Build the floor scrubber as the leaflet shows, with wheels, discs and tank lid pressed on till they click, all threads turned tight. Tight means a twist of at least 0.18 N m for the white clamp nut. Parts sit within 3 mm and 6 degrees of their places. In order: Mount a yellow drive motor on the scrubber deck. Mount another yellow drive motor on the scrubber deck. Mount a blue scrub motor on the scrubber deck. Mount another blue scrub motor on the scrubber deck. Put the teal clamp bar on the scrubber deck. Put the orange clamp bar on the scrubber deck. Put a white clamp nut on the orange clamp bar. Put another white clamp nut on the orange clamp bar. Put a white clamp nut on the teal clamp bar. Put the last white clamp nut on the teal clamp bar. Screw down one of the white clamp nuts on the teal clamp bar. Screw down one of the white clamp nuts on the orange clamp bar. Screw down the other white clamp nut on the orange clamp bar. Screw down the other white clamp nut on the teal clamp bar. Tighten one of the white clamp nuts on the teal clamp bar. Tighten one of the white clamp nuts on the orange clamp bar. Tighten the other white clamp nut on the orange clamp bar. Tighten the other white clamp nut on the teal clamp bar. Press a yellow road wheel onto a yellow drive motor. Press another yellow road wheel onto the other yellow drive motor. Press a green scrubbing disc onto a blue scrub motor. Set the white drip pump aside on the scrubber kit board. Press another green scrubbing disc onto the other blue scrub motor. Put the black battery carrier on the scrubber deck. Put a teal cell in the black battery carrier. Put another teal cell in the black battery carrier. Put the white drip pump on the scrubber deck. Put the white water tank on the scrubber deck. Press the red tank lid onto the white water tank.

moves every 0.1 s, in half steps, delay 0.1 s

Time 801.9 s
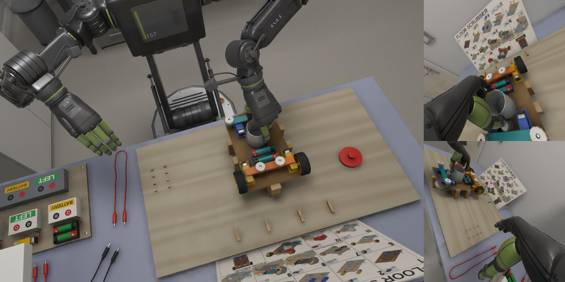C563 R412659345500600500576500435096t515488623i521606624m504606625r487607622l472604602e340658386 L514680354498600500451499587040t515490625i515415625m507455562r490457556l478458551e549623436

L498466501t500503500m500500506r500501505
L500480500m500500506l501501505
L501492502m500500505r500500502l501501504
Lm500501504r500500502l501501504
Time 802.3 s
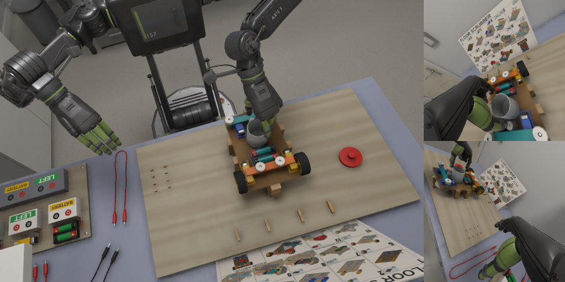C563 R412659345500600500576500435096t515488623i521606624m504606625r487607622l472604602e340658386 L514674354498600500451499587048t515496625i515410625m507456570r490459561l478460555e549621437

Lm500501503r500500502
Lr500500502l500500501
Lt500501500i500498500
Lt500506500i500492500r500501501
Lt500512499i500487499r500501501
